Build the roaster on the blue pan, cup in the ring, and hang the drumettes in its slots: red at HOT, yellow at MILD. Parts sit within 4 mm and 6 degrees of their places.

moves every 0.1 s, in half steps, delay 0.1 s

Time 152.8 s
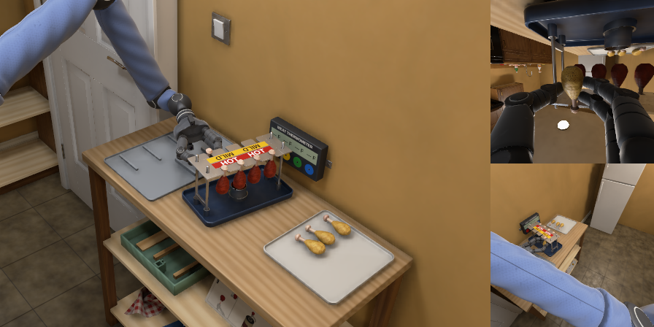C535 R488741596536515408593493535027t500474677i515526678m485522677e404634646

hold
R500496497
hold
hold
hold
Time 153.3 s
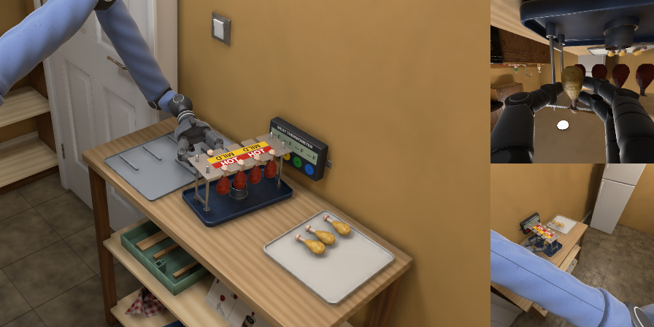C535 R488741595536515408593493536027t500474677i515526678m485522677e404634645

hold
R497500498
Rt500504498i500494498
R498500499t500501500i500498500m500499500
R498500499t500499500i500501500m500501500
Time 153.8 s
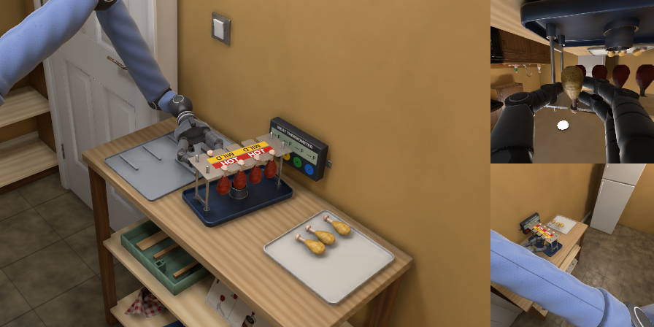C535 R488741595536515408593493536028t500474677i515526678m485522677e404634646

Rt500498500i500502500m500503500
R498496499t500497500i500503500m500504500
R495496504t500496500i500504500m500505500
R492496511
R488492523496496505500i500501500m500503501e481516523
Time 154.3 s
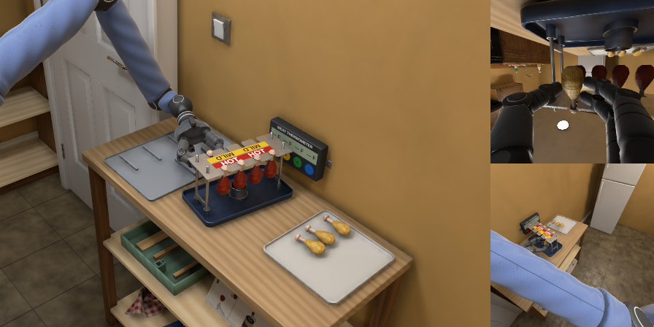C535 R488741596536515408593493536036t500470677i515530679m485526677e404635646

R487488532493492510500t500498500i500501500m500504501e471516531
R487480535489488519500m500504501e464512533
R492470536482482529500m500503500
R499460529479476536500m500502500e465484514
R505450521476472540500e485466489
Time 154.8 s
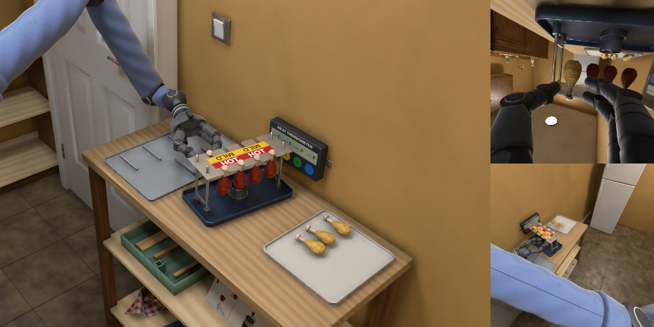C535 R486737606544512411588513546041t500467677i515532679m485531678e394632652

R512440514477472542500e502446467
R516434512478472541500e511434451
R519430508481470540500e513426438
R523428506481470540500e514420426
R526426501484472540500e515422417
